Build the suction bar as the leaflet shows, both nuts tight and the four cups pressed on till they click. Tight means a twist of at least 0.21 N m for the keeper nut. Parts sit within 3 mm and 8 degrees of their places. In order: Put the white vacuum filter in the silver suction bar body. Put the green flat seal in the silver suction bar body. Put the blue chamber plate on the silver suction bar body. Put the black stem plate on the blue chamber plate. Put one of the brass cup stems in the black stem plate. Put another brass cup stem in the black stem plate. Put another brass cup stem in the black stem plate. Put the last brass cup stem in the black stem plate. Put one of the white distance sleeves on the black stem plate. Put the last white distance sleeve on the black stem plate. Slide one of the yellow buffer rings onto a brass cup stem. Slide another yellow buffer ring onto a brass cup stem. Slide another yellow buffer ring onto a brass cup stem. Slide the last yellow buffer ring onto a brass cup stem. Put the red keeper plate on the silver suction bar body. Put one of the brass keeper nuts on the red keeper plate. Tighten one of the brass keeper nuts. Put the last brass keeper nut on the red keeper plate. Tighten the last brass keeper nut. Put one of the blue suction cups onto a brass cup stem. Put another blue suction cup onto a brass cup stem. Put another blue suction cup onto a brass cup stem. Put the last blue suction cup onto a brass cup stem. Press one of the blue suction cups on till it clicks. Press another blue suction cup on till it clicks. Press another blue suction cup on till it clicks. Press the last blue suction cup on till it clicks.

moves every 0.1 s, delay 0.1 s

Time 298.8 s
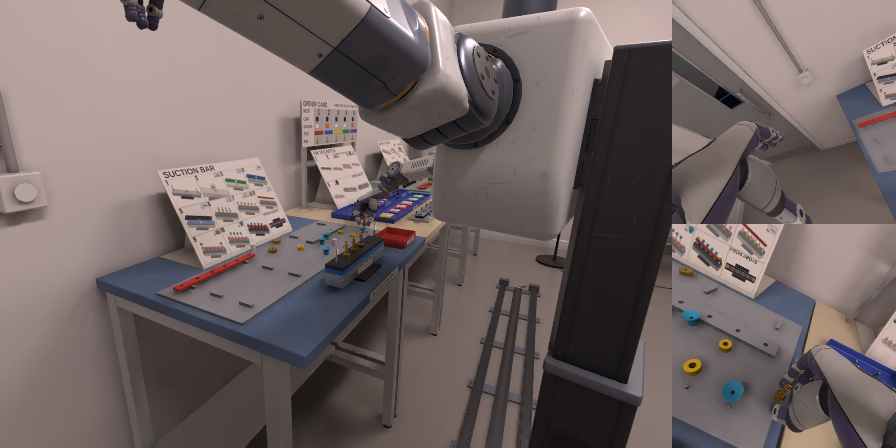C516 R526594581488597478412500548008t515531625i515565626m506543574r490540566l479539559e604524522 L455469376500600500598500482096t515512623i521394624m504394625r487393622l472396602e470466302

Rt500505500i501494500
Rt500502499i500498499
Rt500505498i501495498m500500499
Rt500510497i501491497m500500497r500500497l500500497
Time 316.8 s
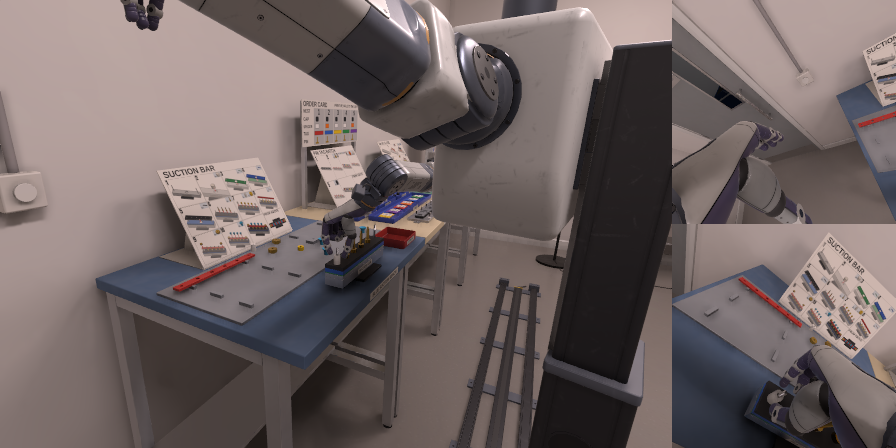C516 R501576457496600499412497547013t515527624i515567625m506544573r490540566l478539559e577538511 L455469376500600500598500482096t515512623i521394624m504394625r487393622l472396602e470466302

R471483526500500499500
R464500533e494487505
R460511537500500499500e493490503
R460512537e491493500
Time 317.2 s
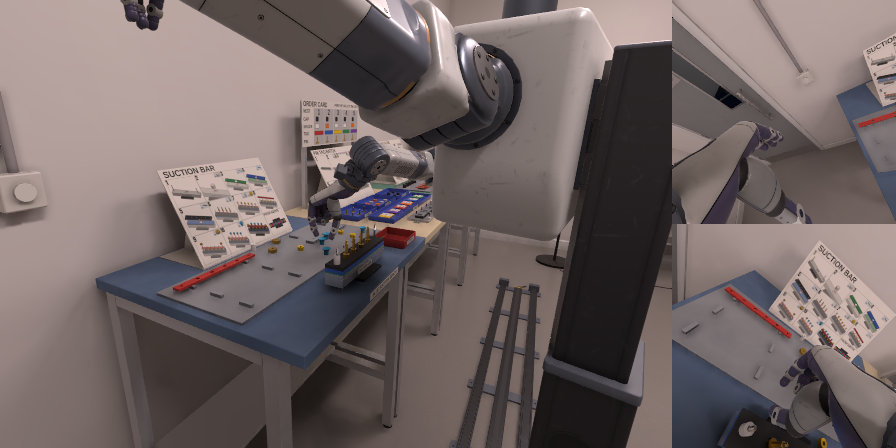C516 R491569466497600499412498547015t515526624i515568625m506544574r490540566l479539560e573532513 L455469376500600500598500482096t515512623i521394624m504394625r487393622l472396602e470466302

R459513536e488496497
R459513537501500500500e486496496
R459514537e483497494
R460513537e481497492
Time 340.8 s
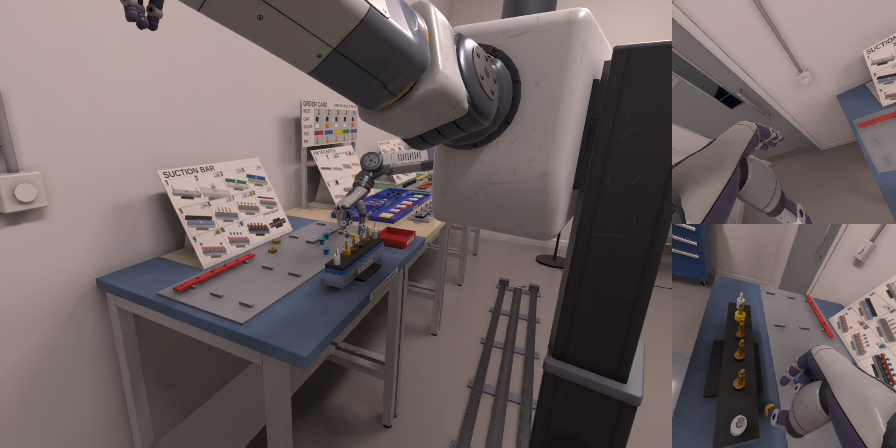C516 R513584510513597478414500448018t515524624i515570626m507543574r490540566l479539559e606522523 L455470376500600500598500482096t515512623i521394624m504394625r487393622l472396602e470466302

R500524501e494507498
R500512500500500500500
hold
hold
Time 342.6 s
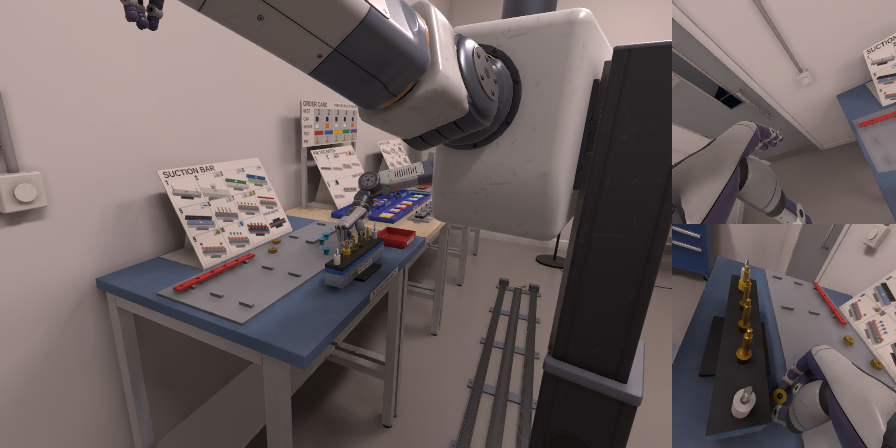C516 R514597511513597479415500447008t515529624i515561626m507543574r490540566l479539559e602528521 L455470376500600500598500482096t515512623i521394624m504394625r487393622l472396602e470466302

Rt501501500i501496499
Rt501505498i502492497m500500499r500500499l500500499
Rt501508497i502490496m500500497r500500497l500500497
Rt501509497i501492497
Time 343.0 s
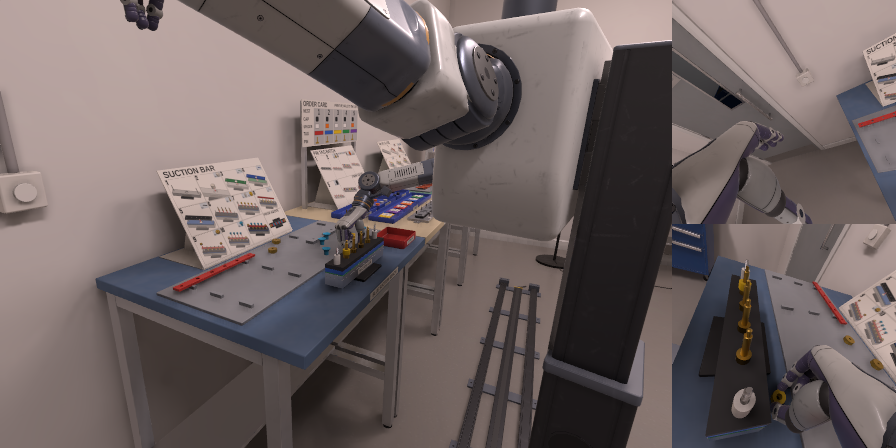C516 R514597511513597479415500447007t515529624i516559625m507544573r490540565l479539559e602528521 L455470376500600500598500482096t515512623i521394624m504394625r487393622l472396602e470466302

Rt501510498m500500497r500500497l501500497
Rm500500497r500500497l501501498
Rm500500497l501501498
Ri501492498m500500497r500500497l500500498
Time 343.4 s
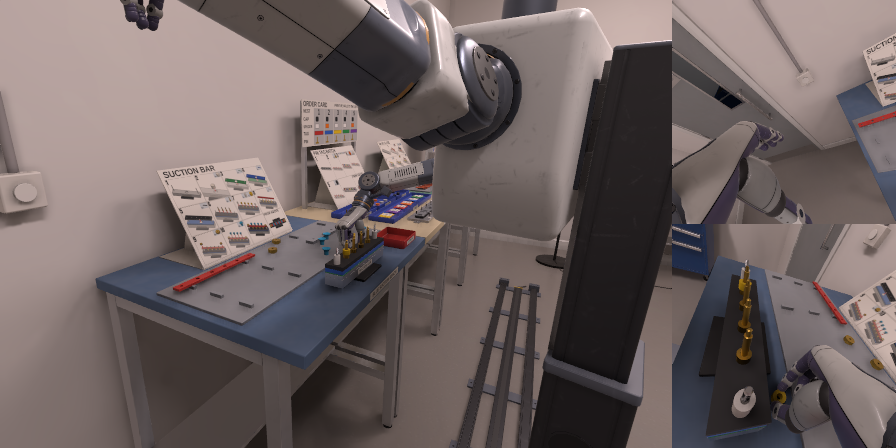C516 R514597511513597479415500447005t515531624i516558625m507544569r490540561l479540555e602528521 L455470376500600500598500482096t515512623i521394624m504394625r487393622l472396602e470466302

R500494500
R500484500m500500497r500501497l500500498
R500470500
R500459498m500500497l500501498
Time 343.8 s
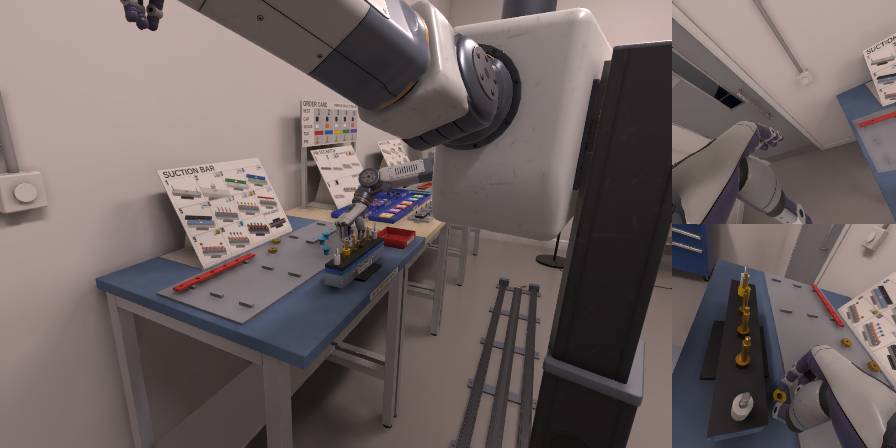C516 R514593511513597479415500447005t515531624i516559626m507544566r491541558l479540553e603527521 L455470376500600500598500482096t515512623i521394624m504394625r487393622l472396602e470466302

R500454492500502500500m500501498r499501498e510479507
R499457483500506500500e513479506
R499464472500511500500
R499470462500515500500
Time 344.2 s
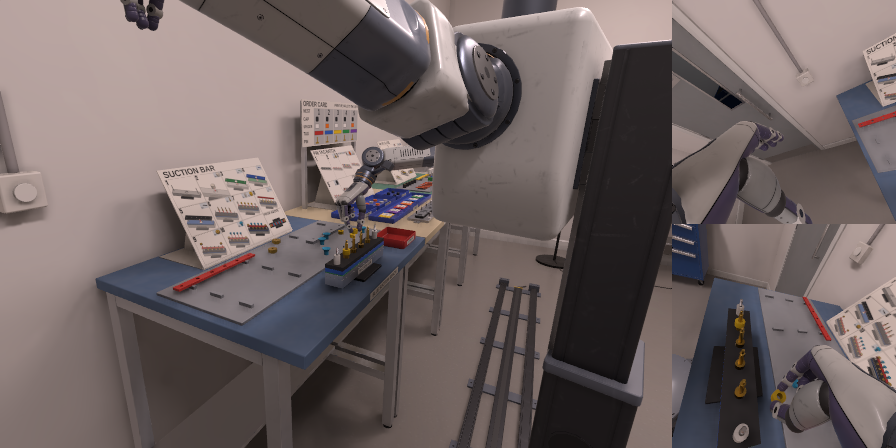C516 R513576506512597479412500452006t515531624i516559626m507545564r490542556l478541551e607519524 L455469376500600500598500482096t515512623i521394624m504394625r487393622l472396602e470466302

R498474456499518500500
R498476454499518500500
R498480455499518500500
R498485459499517500500
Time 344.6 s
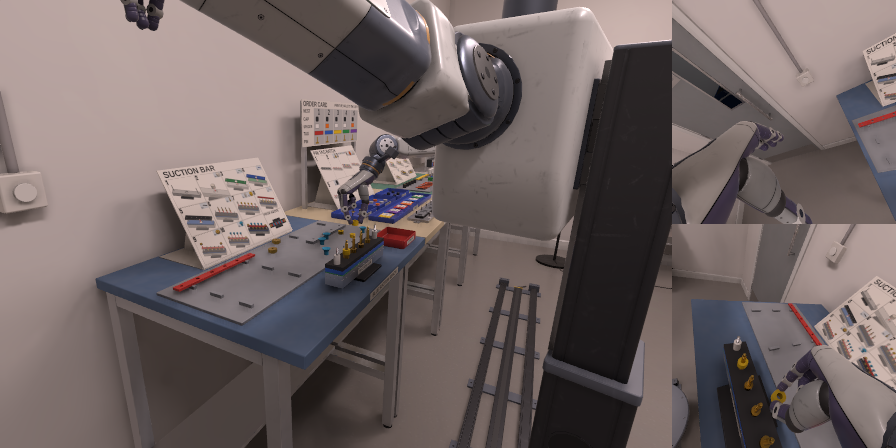C516 R513566489507597476403500474006t515531624i516559626m507545563r490542556l478541551e613515525 L455469376500600500598500482096t515512623i521394624m504394625r487393622l472396602e470466302

R498496469499513500500
R499511482499507500500
R500517493
R500512498
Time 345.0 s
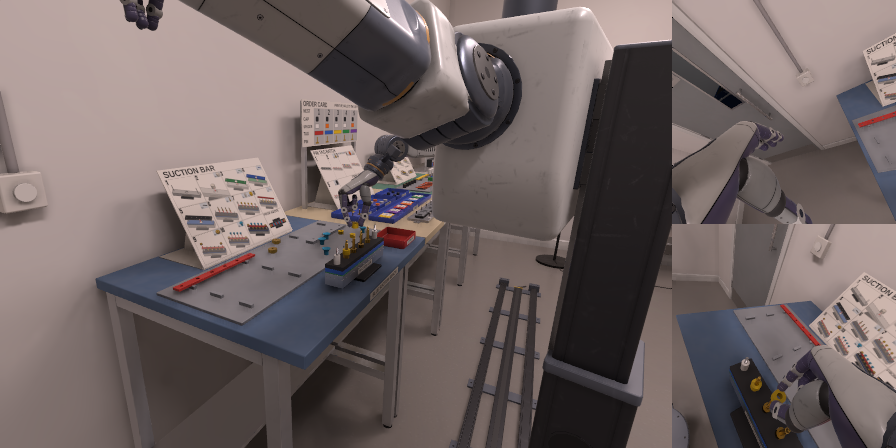C516 R512566478503597475401500489006t515531624i516559626m507545563r490542556l478541551e612515524 L455470375500600500598500482096t515512623i521394624m504394625r487393622l472396602e470466302

hold
hold
hold
R499502501501500500500
R498506502502500500500
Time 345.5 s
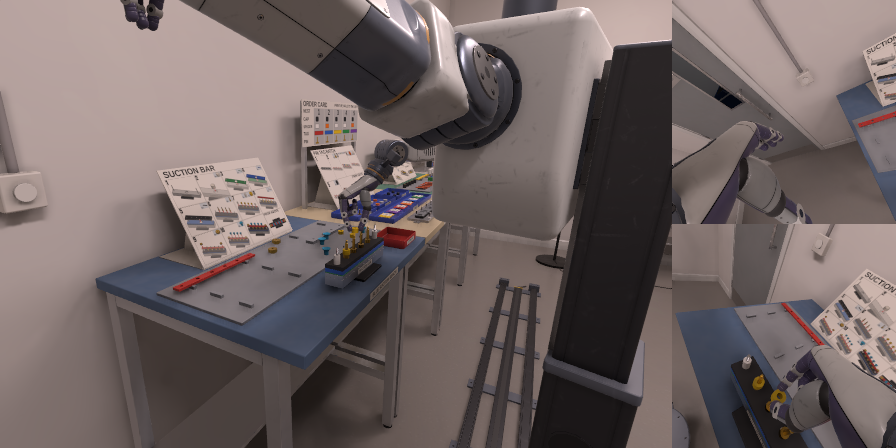C516 R512568477503597475401500489006t515531624i516559626m507545563r490542556l478541551e612517524 L455469376500600500598500482096t515512623i521394624m504394625r487393622l472396602e470466302

R498508501
R499509500
R500509500
R501509500
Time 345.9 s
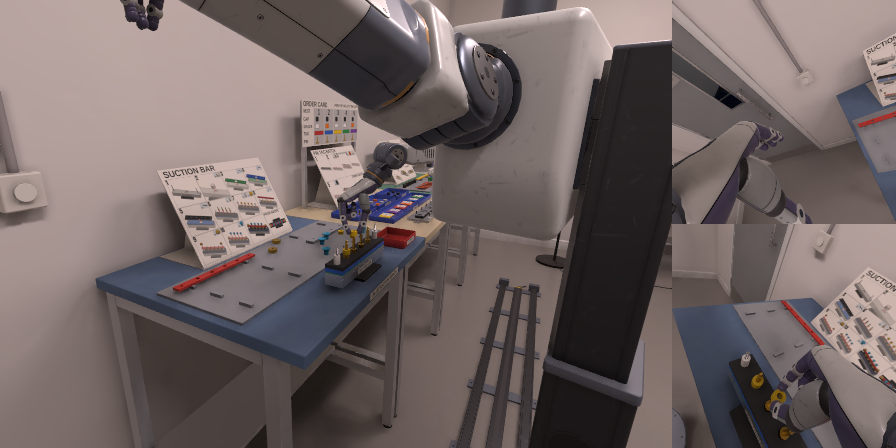C516 R512570478503597476401500489006t515531624i516559626m507545563r490542556l478541551e611518524 L455470376500600500598500482096t515512623i521394624m504394625r487393622l472396602e470466302

R500505500
R500502500
hold
hold
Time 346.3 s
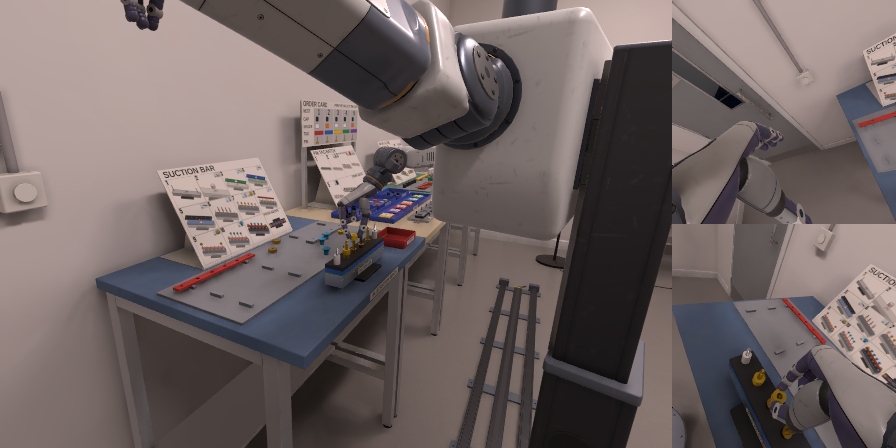C516 R512573478503597476401500489006t515531624i516559626m507545563r490542556l478541551e611519524 L455469376500600500598500482096t515512623i521394624m504394625r487393622l472396602e470466302

R500508500500500501500
R500516500e501503499
R500518500
R500513500
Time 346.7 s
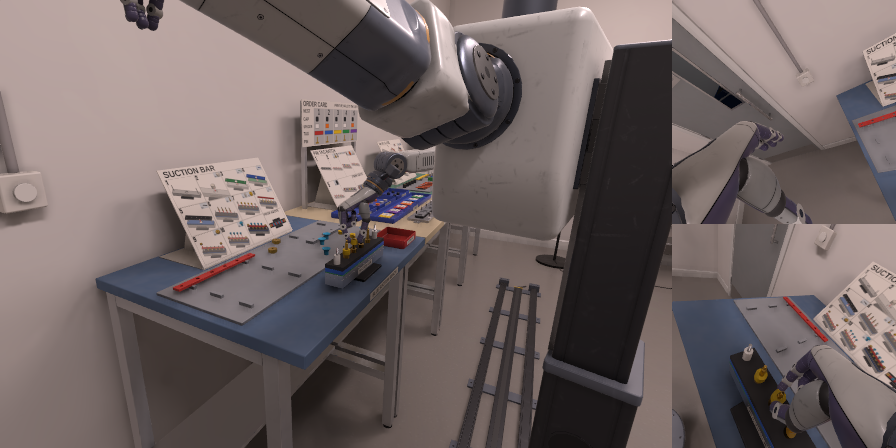C516 R512577478502597476401499489006t515530624i516559626m507545563r490542556l478541551e611520523 L455469376500600500598500482096t515512623i521394624m504394625r487393622l472396602e470466302

hold
R500502500
hold
hold
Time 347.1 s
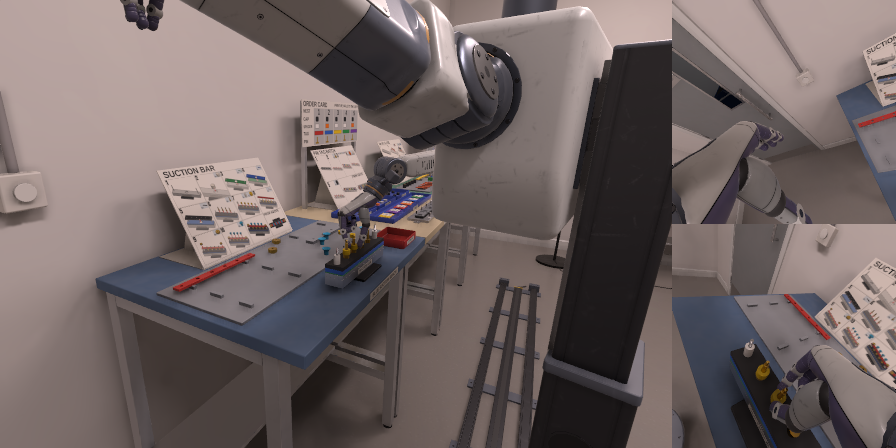C516 R512579478502597476401499489006t515530624i516559626m507545563r490542556l478541551e611521523 L455470376500600500598500482096t515512623i521394624m504394625r487393622l472396602e470466302

Rt500504499i501495499r500501500
Rt501500500i500499500r500500499
Rt500498500i500502500r500499500
Rt500496500i499504500r500499500
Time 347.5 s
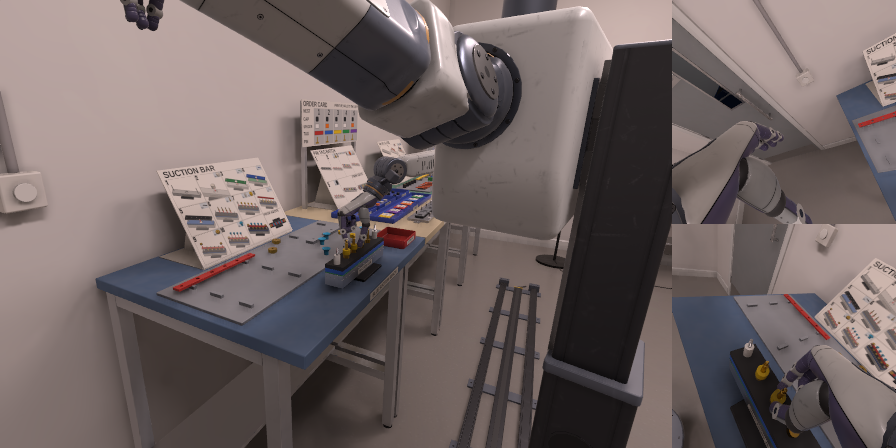C516 R512579478502597476401499489008t515529625i516560626m507545563r490542556l478541551e611521523 L455470376500600500598500482096t515512623i521394624m504394625r487393622l472396602e470466302

Rt500493500i499510499m500500502r500499502l500499502
Rm500499505r500499503l501498503
Rt500499500i500505500m500499504r500499507l500499505
Ri500501500m500498505
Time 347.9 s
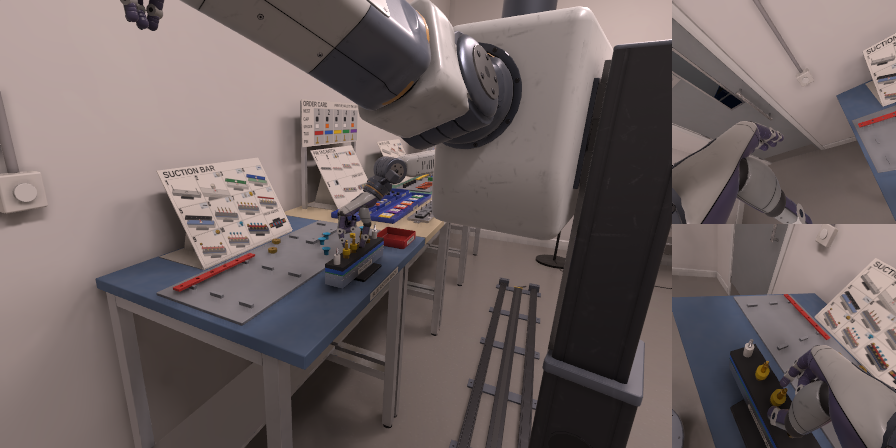C516 R512579478502597476401499489019t515523625i515569625m507544567r490540559l479539554e611521523 L455470376500600500598500482096t515512623i521394624m504394625r487393622l472396602e470466302

Rm499498504l500500502
Rm499499504r500500502l500500502
Rr500500502
Rm500501502
Rr500500502l501500502
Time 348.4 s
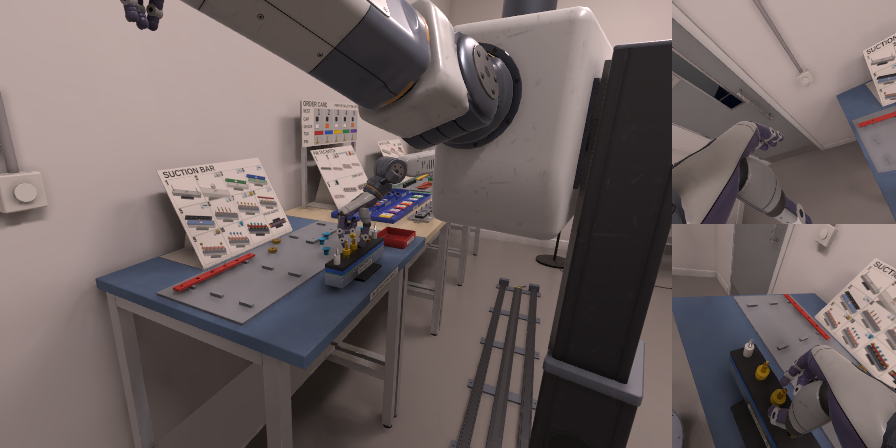C516 R512579478502597476401499489016t515525625i515570625m506542572r490540565l478539558e611521523 L455470376500600500598500482096t515512623i521394624m504394625r487393622l472396602e470466302

R500498500m500501502
R500488500
R500475501t500499500i500501500
R500463506500501500500
R501461513500503500500
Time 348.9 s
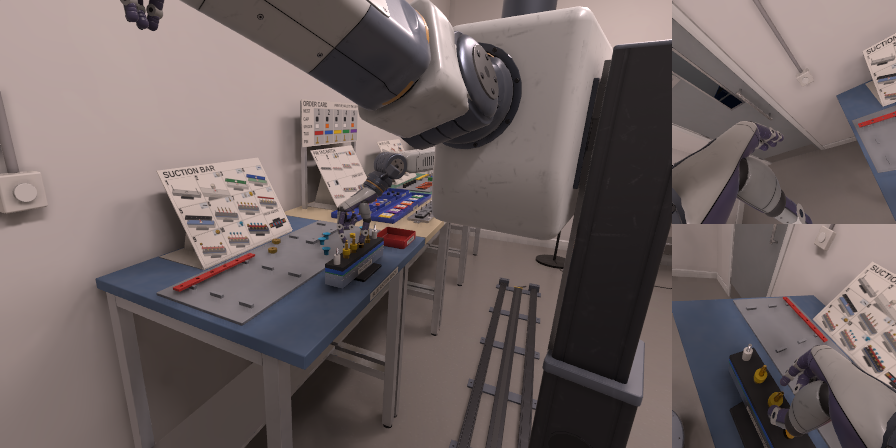C516 R512574478502597476401499489017t515525625i515570625m506543574r490540566l479539559e611519523 L455470376500600500598500482096t515512623i521394624m504394625r487393622l472396602e470466302

R502475529500508500500t500499500
R503497544499514500500
R503513553499517500500
R504520556499517500500
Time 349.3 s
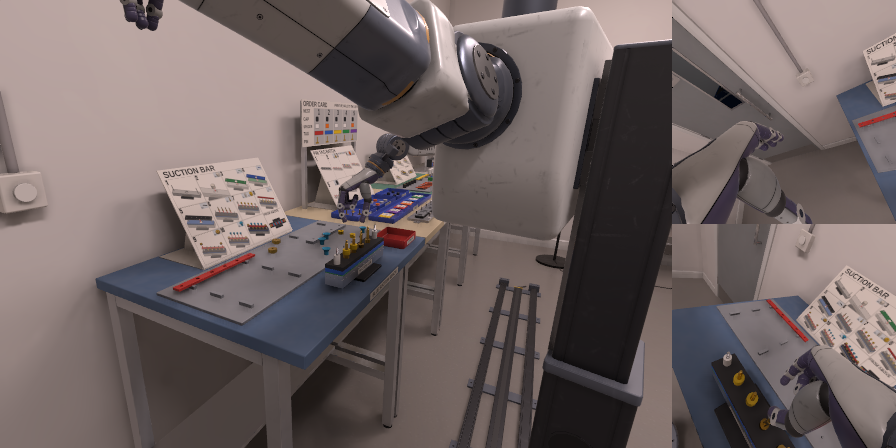C516 R512564488499597476400499500018t515523625i515571625m506543574r490540566l479539560e616513524 L455470375500600500598500482096t515512623i521394624m504394625r487393622l472396602e470466302

R504521555500516500500
R504521554500516500500e507497499
R503521554501516500500e505500499
R503520554500516500500e501503499
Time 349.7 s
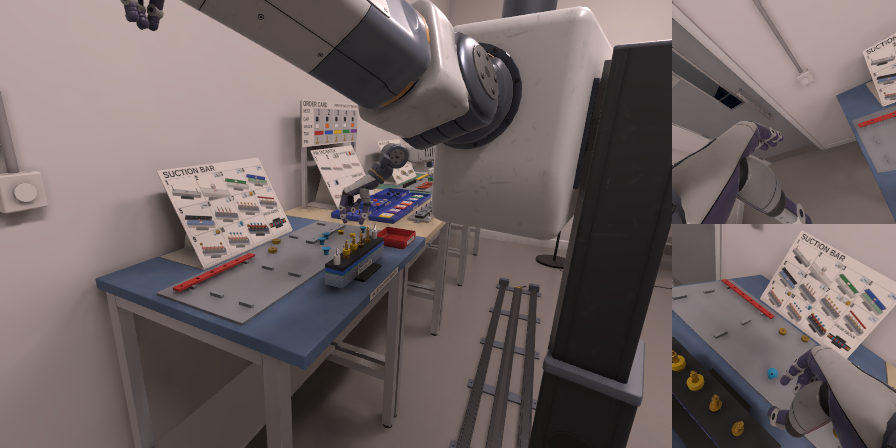C516 R513573511494597476403499523019t515523625i515571625m506543574r490540566l479539560e621513523 L455470376500600500598500482096t515512623i521394624m504394625r487393622l472396602e470466302

R504521555500516499500e498505499
R504521555500516499500
R503521553501516500500
R503520551501516500500
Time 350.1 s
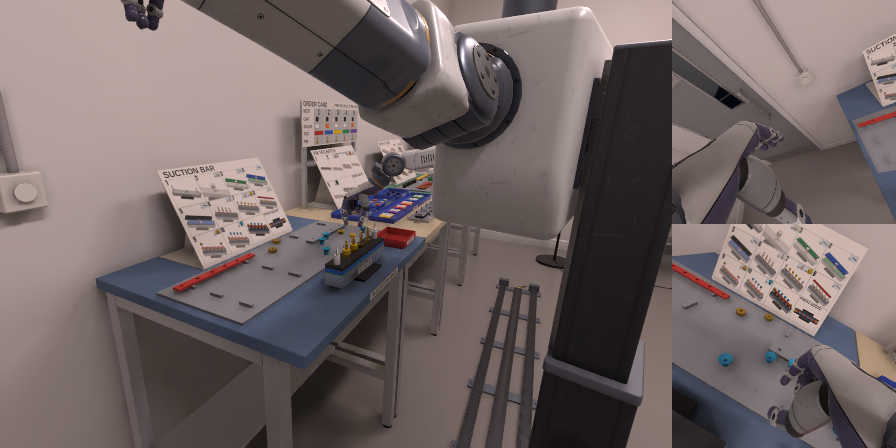C516 R514581533489597477410500544019t515523625i515571625m506543574r490540566l479539560e621515523 L455469376500600500598500482096t515512623i521394624m504394625r487393622l472396602e470466302

R503519541501513500500
R502517528500508500500
R501511514500504500500
R500504505
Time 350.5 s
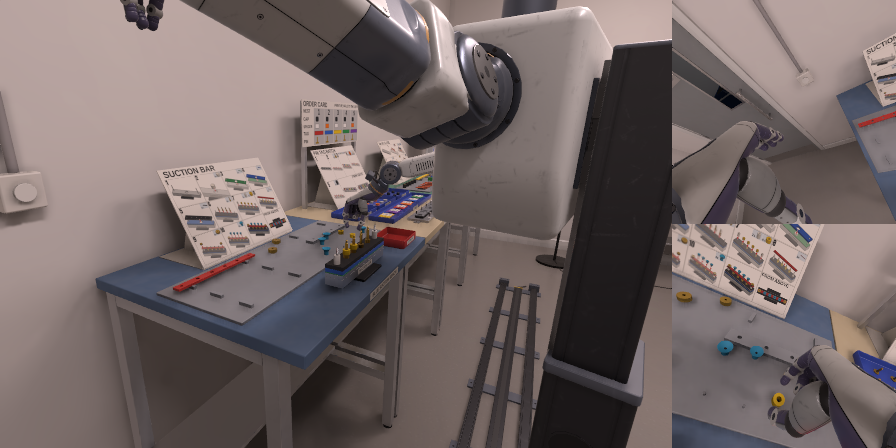C516 R515589550486597479419501559019t515523625i515571625m506543574r490540566l479539560e617518523 L455470376500600500598500482096t515512623i521394624m504394625r487393622l472396602e470466302

hold
hold
R500505500
R500511501
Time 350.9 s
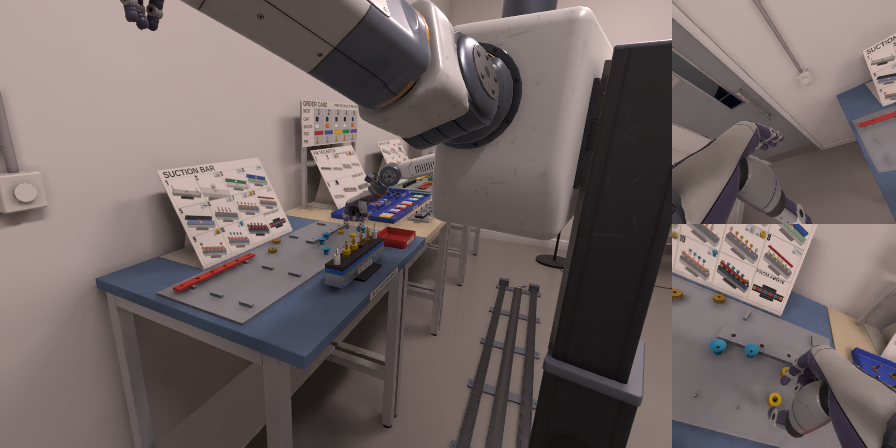C516 R514590551485597480420500560019t515523625i515571625m506543574r490540566l479539560e616519523 L455470376500600500598500482096t515512623i521394624m504394625r487393622l472396602e470466302

R499514500
R499513500
R500508500501500500500
hold
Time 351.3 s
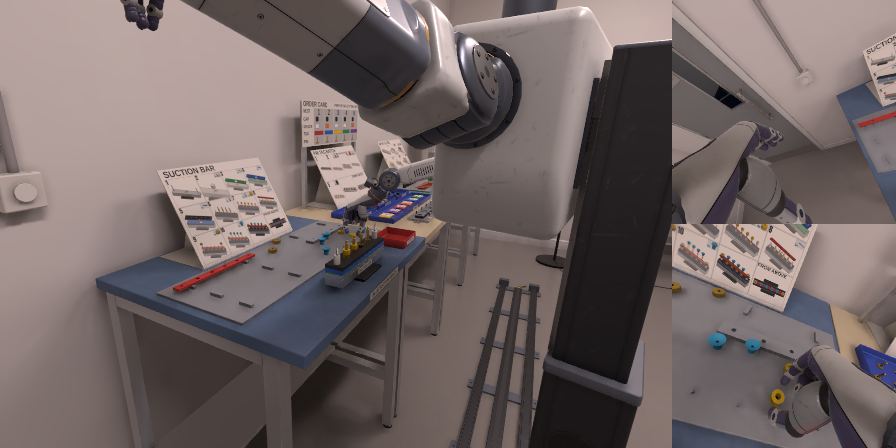C516 R514595552485597480420500560019t515523625i515571625m506543574r490540566l479539560e615521522 L455470376500600500598500482096t515512623i521394624m504394625r487393622l472396602e470466302

hold
R500500500t500506500i500495500
hold
Ri500495500
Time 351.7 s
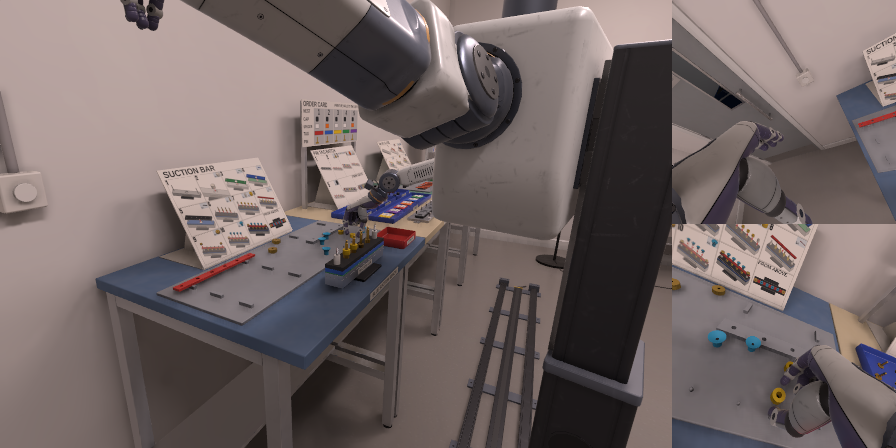C516 R514595552485597481420500560017t515524625i515570625m506543574r490540566l479539560e615521522 L455469376500600500598500482096t515512623i521394624m504394625r487393622l472396602e470466302

Rt500505500i500495500
Rt500504500i500495500
Rt500504500i501494500
Rt500505500i501494500
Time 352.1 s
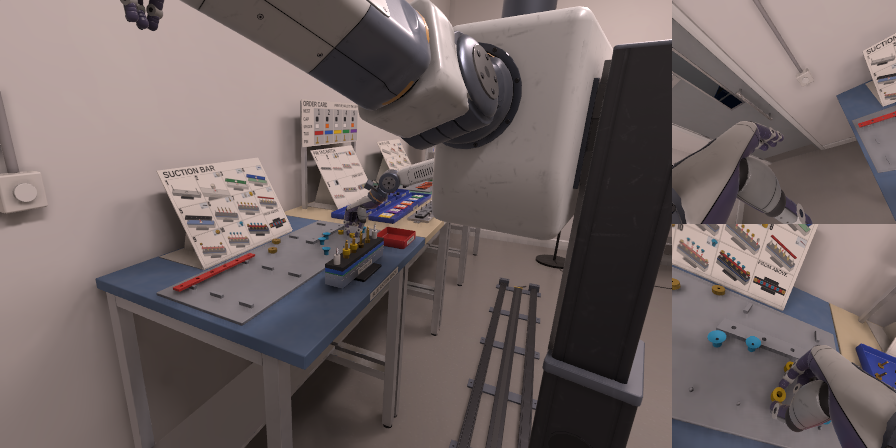C516 R514595552485597481420500560007t515531625i515564626m506543574r490540566l479539560e615521522 L455470376500600500598500482096t515512623i521394624m504394625r487393622l472396602e470466302

Rt500504499i500496499r500500499
Rt501508497i501492497m500500498r500500498l500500498
Rt501509497i501492497m500500497r500500497
Rt501511497i502490497m500500497r500500497l501500497
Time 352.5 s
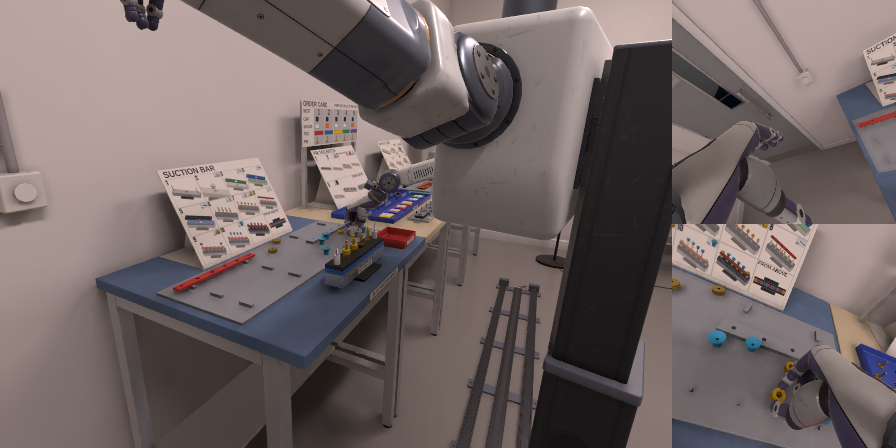C516 R514595552485597481420500560005t515532625i515561626m506543574r490540566l479539559e615521522 L455470376500600500598500482096t515512623i521394624m504394625r487393622l472396602e470466302

Rm500500497r500500497
Rm500500497r500500497l501501498
Rm500500497r500500497l500500498
hold
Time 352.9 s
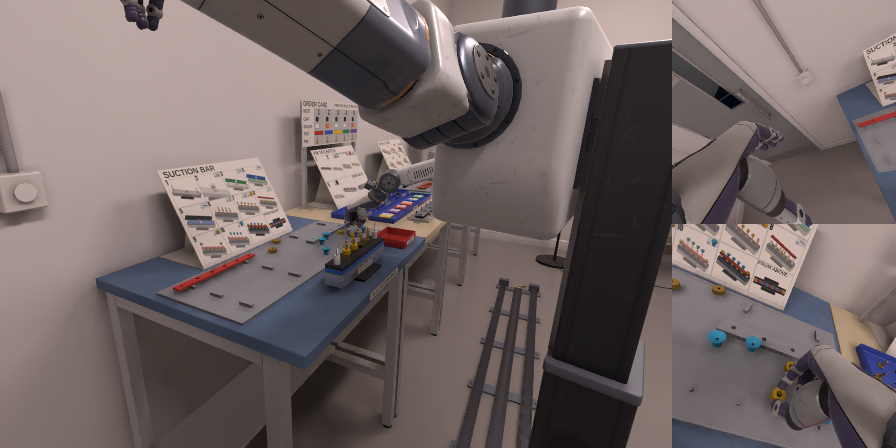C516 R514595552485597481420500560004t516534624i516561626m506544570r490540562l479540556e615521522 L455470376500600500598500482096t515512623i521394624m504394625r487393622l472396602e470466302

Rt501509497m500500497r500500497l500500498
R500494498
R500484495m500500497r500501498l500501498
R500476485500498500500
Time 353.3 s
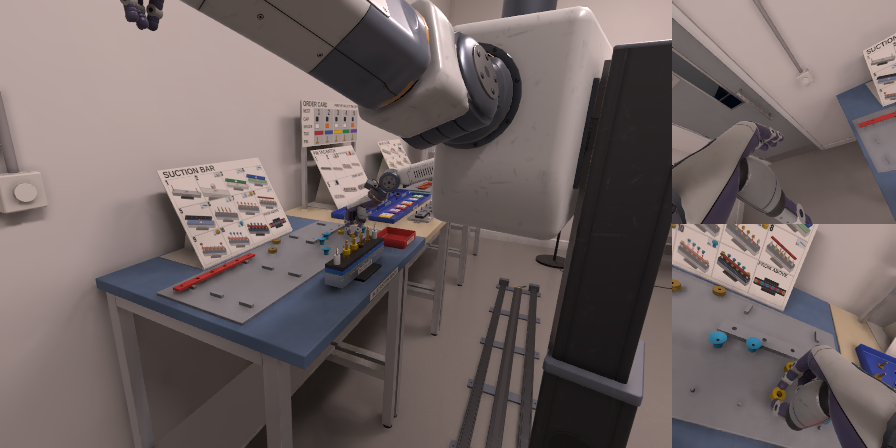C516 R514594551485597481420500560004t516534624i516561626m506544566r490540559l479540553e615521522 L455470376500600500598500482096t515512623i521394624m504394625r487393622l472396602e470466302

R501474469500495500500m500501497r500501498l500501498
R502476455500494500500e517487500
R502476449499493500500e515487500
R502476449499493500500t501509498r499502499l500501499
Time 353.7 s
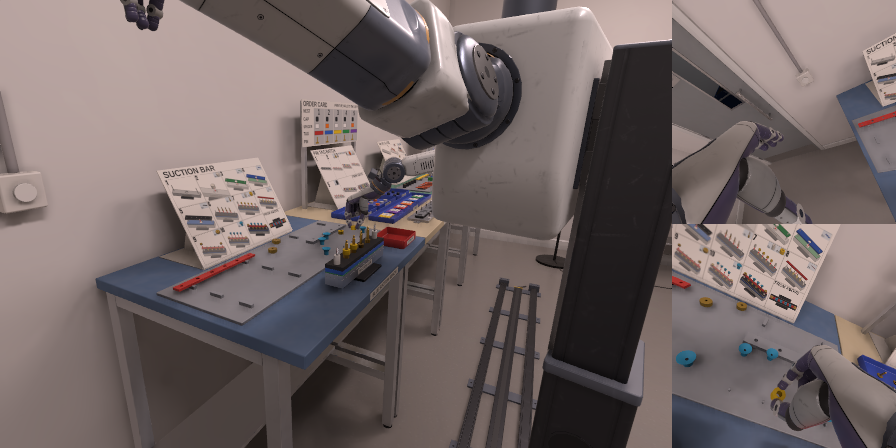C516 R515584538486597480417500555004t516534624i516561626m506545563r490541557l478541551e621517522 L455470376500600500598500482096t515512623i521394624m504394625r487393622l472396602e470466302

R501476450500493500500
R501476449500493500500
R501477449499493499500
R502476449499493499500
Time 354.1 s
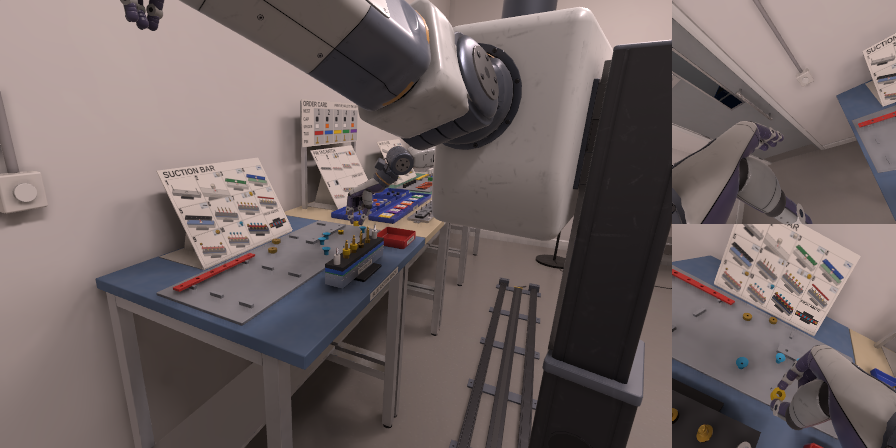C516 R516574518488597479412499547004t516533624i516561626m506545563r490542556l478542551e625513522 L455469376500600500598500482096t515512623i521394624m504394625r487393622l472396602e470466302

R502476449499493500500
R502477450500492500500
R501481450500492500500
R501492459499494500500
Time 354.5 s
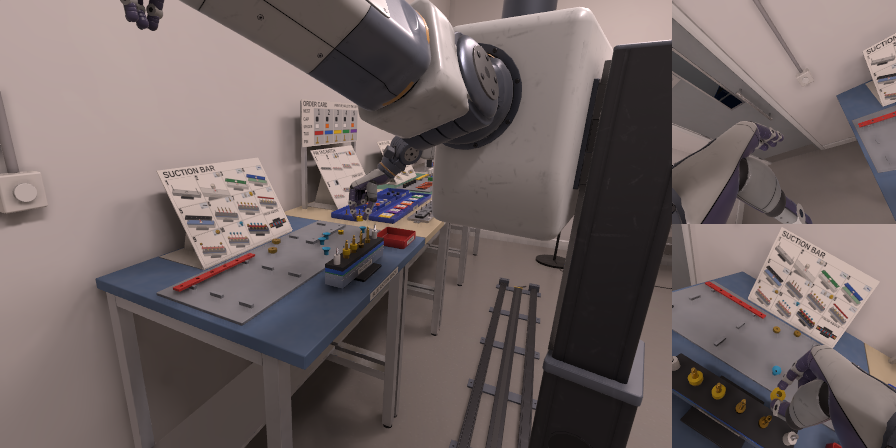C516 R518565497491597478407500538004t516533624i516561626m506545563r490542556l478542551e625512522 L455469376500600500598500482096t515512623i521394624m504394625r487393622l472396602e470466302

R500509475
R500517490e496505500
R500512497500499499500
R500503500
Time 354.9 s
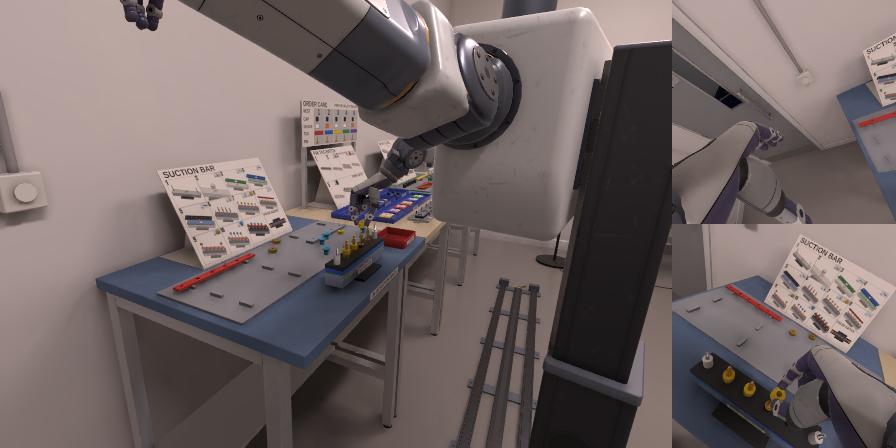C516 R518567488492597477406500534004t516533624i516561626m506545563r490542556l478542551e622515522 L455470376500600500598500482096t515512623i521394624m504394625r487393622l472396602e470466302

hold
hold
R500503501501500502500
R500506502503501503500
R501508501
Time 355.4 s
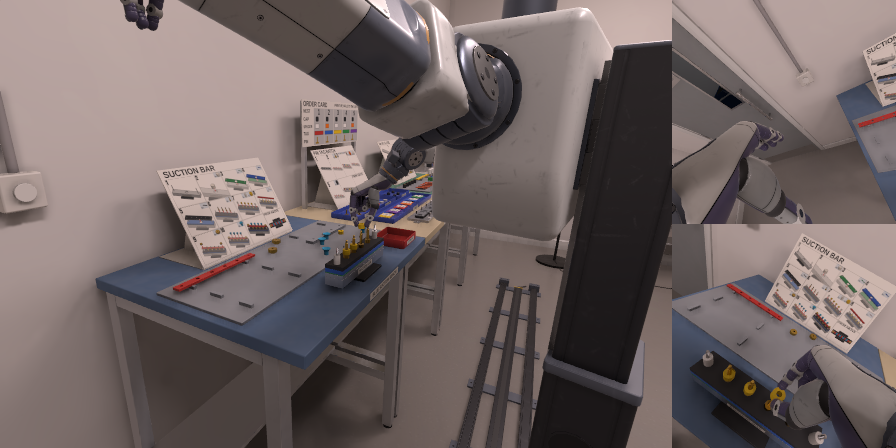C516 R518568488492597478406499533004t516533624i516561626m506545563r490542556l478542551e622515523 L455470376500600500598500482096t515512623i521394624m504394625r487393622l472396602e470466302

R501508500502500501500
R500509500
R500509500
hold
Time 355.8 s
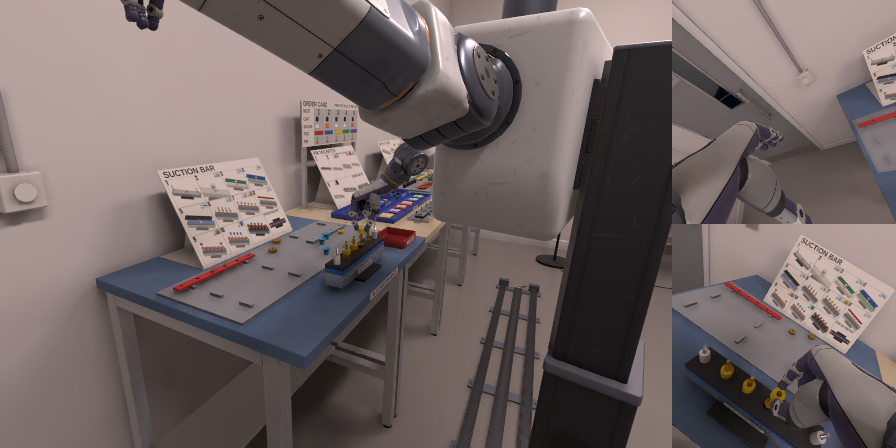C516 R518571488489598481406496534004t516533624i516561626m506545563r490542556l478542551e623516522 L455469376500600500598500482096t515512623i521394624m504394625r487393622l472396602e470466302

R500502500
hold
hold
R500508500499500500500
R499516500498500499500t502510497r500501500
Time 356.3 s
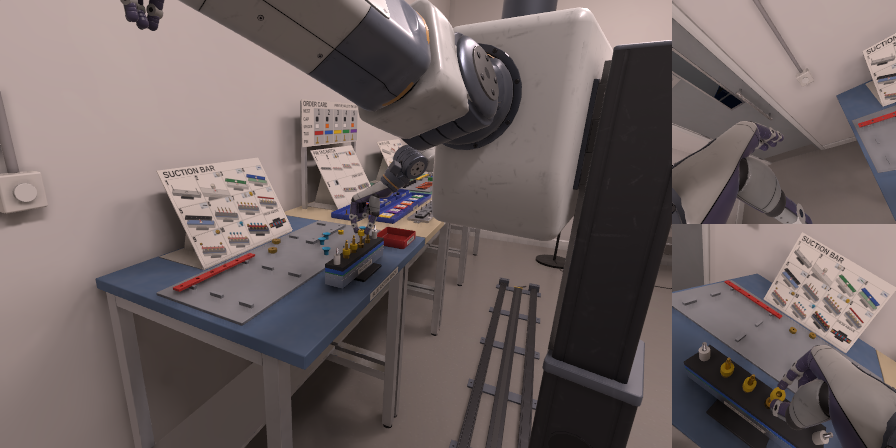C516 R518573488489598481406496534005t516533625i516561626m506545563r490542556l478542551e623517522 L455469376500600500598500482096t515512623i521394624m504394625r487393622l472396602e470466302

R499518500
R499513501
R501507501
R501503500
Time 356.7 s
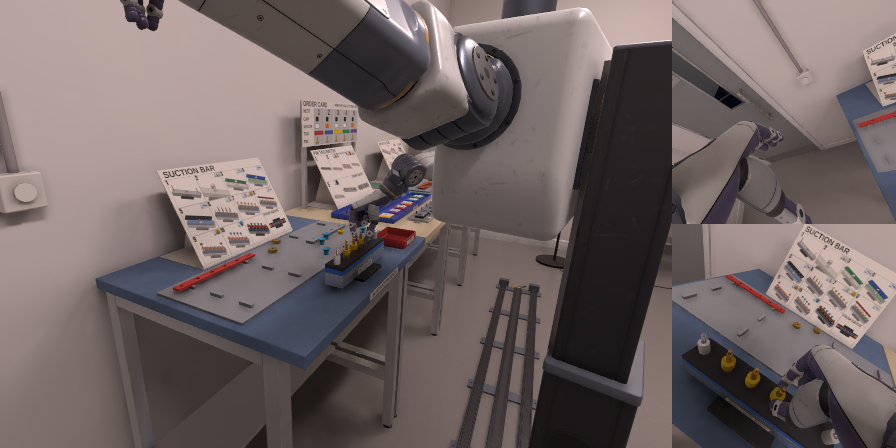C516 R518579488490597479406498534005t516533625i516561626m506545563r490543556l478542551e622519521 L455470376500600500598500482096t515512623i521394624m504394625r487393622l472396602e470466302

hold
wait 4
Rt500505499i500495499
Rt501500500i500499500
Rt500498500i500502500
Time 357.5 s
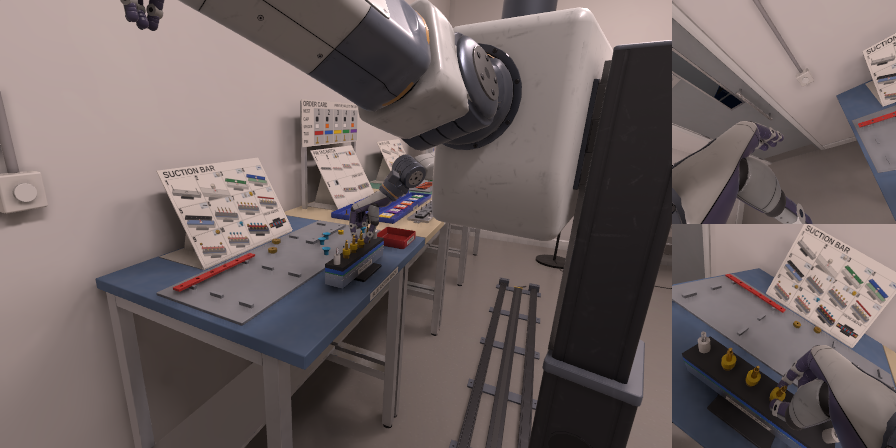C516 R518579488490597479406498534005t516533625i516562626m506545563r490543556l478542551e623520521 L455470376500600500598500482096t515512623i521394624m504394625r487393622l472396602e470466302

Rt500496500i500504500
Rt500492499i500508499m500500502r500499502l500499501
Rt499493500i499506500m500497504r500497503l501497503
Rt499496500i499503500m500498508r500499505l500499504
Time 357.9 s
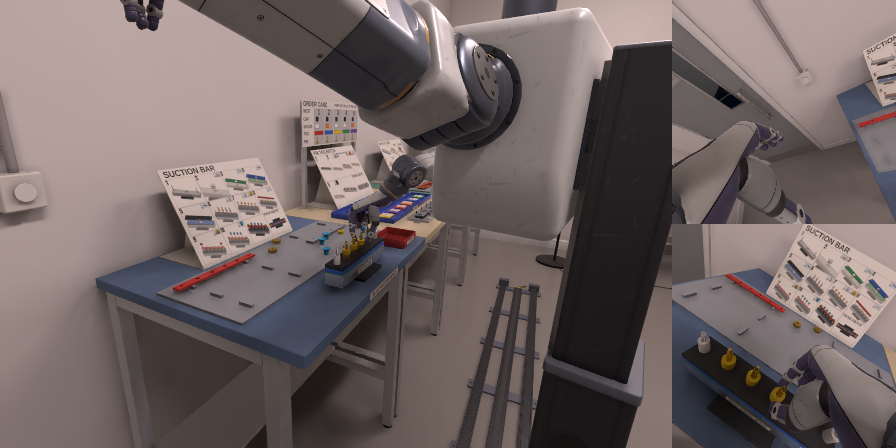C516 R518579488490597479406498534012t516528625i516566626m506545563r490543556l478542551e623520521 L455470376500600500598500482096t515512623i521394624m504394625r487393622l472396602e470466302

Rm500499507r500499504l500499503
Rt499501500m500501506l501499506
Rm500501504r500500502
Rr500500502
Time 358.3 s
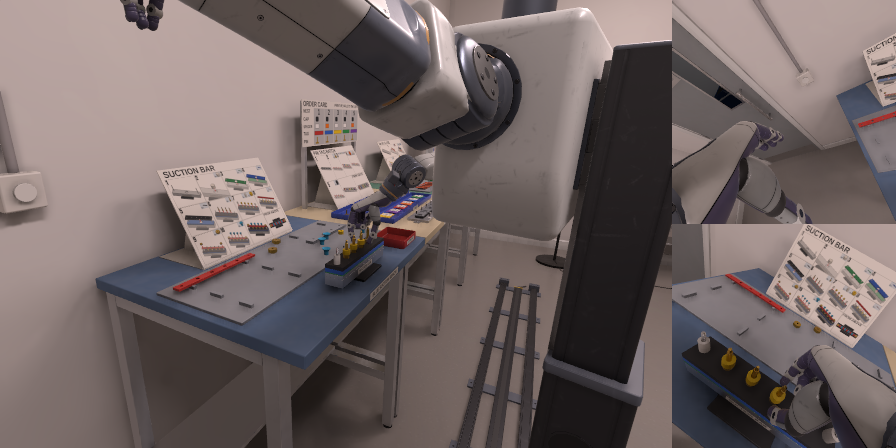C516 R518579488490597479406498534017t515524625i515570626m506543571r490541561l478539556e623520521 L455470376500600500598500482096t515512623i521394624m504394625r487393622l472396602e470466302

Rr500500502
Rr500500502
R500498500r500500502
R500487500r500500502
R500475501
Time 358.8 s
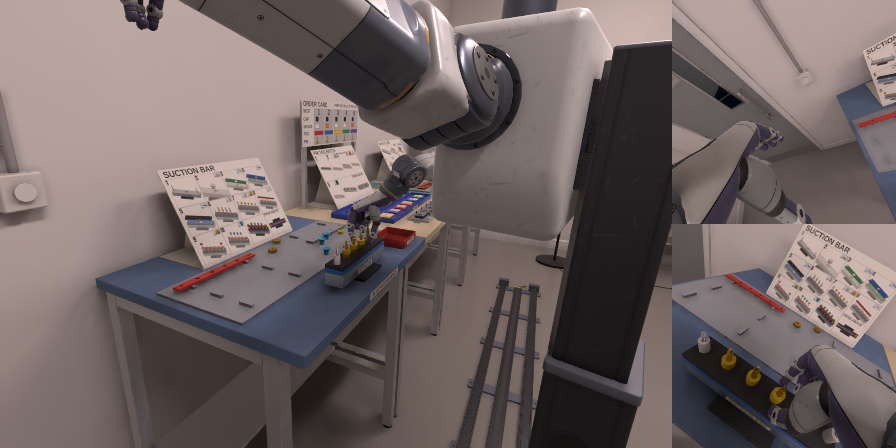C516 R518579488490597479406498534016t515525625i515569626m507543574r490541565l479539559e622520521 L455470376500600500598500482096t515512623i521394624m504394625r487393622l472396602e470466302

R499465504
R498462507500501500500t500498500i500501500
R497472514500507500500
R497487521499513500500
